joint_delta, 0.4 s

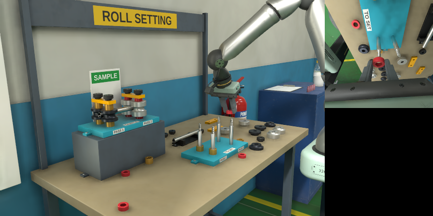R joints 83 13 19 118 -30 65 -48, 115 -378 1022, -42 1 -91, 1 -100 -1, 29. Torso joints 519. Base. Camera 1135 193 1272, -72 -66 -20, -67 74 -3

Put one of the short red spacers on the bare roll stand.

R507510486519483470503472 B500500500
